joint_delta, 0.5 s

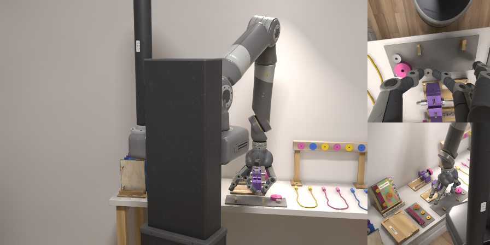R joints 9 53 13 112 -40 21 -76, 536 13 43, 1 0 -100, -21 98 0, 18, tips 0 -23 175, 30 109 169, 0 18 178, -30 108 170. Torso joints 902. Base. Camera -1085 -597 621, 84 51 -17, 51 -86 -1

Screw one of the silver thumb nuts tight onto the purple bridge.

R492474554422476636392485t500507498i500488507m500490496r500491505 B500500500
